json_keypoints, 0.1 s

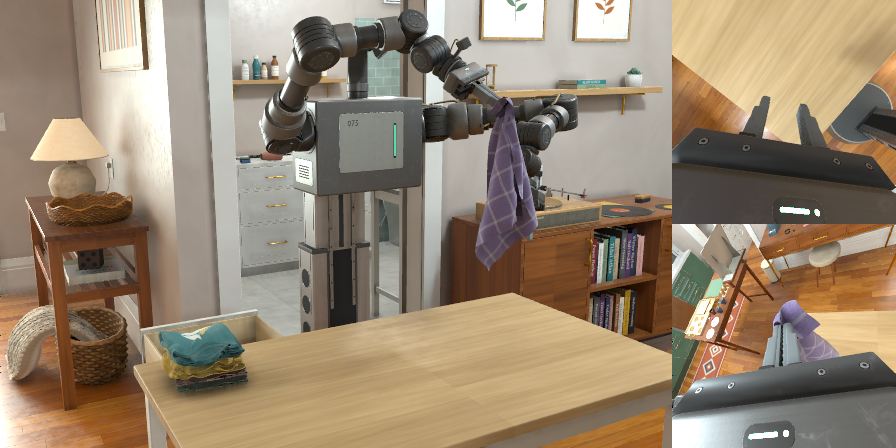R 614 55 1377, 73 40 -55, 34 -91 -22, 2. L 488 254 1014, 31 -30 -90, -89 -43 -16, 39. Base. Camera 1903 -1036 1445, -87 45 -21, 46 89 -1
{"right": {"points": [526.3, 6.2, 1442.7, 610.5, 64.6, 1379.2, 617.7, 44.8, 1374.4]}, "left": {"points": [450.6, 290.3, 1122.2, 461.6, 241.3, 1009.3, 513.8, 266.3, 1018.9]}, "base": [0.0, 0.0, 0.000]}

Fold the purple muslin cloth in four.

{"right": {"points": [524.1, -2.8, 1443.2, 606.8, 51.8, 1374.8, 612.0, 33.3, 1369.3]}, "left": {"points": [448.3, 284.4, 1122.6, 459.6, 232.1, 1011.2, 512.0, 257.0, 1020.3]}}
